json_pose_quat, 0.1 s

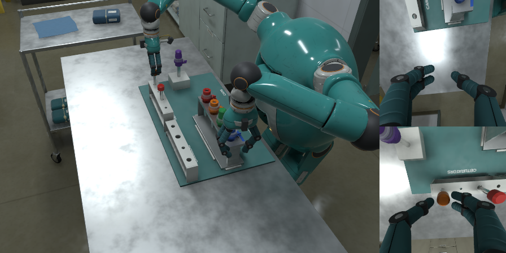R 496 -255 176, 1 0 -100, 0 100 0, 33, tips 0 -25 145, 12 24 147, -12 25 147. L 401 337 250, 1 0 -100, -99 16 0, 32, tips 0 25 145, 12 -24 147, -12 -24 146. Base. Camera 743 970 945, -23 -72 -65, -95 31 0
{"right": {"position": [0.496, -0.255, 0.176], "rotation": [0.005, -0.002, 1.000, 0.002], "gripper": 0.033, "thumb": [0.000, -0.025, 0.145], "index": [0.012, 0.024, 0.147], "middle": [-0.012, 0.025, 0.147]}, "left": {"position": [0.401, 0.337, 0.250], "rotation": [0.003, -0.648, 0.761, -0.001], "gripper": 0.032, "thumb": [0.000, 0.025, 0.145], "index": [0.012, -0.024, 0.147], "middle": [-0.012, -0.024, 0.146]}, "base": [0.000, 0.000, 0.000]}

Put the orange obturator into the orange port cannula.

{"right": {"position": [0.495, -0.255, 0.168], "rotation": [0.004, -0.007, 1.000, 0.002], "gripper": 0.019, "thumb": [0.000, -0.019, 0.145], "index": [0.012, 0.018, 0.147], "middle": [-0.012, 0.019, 0.147]}, "left": {"position": [0.401, 0.337, 0.251], "index": [0.012, -0.024, 0.146]}}
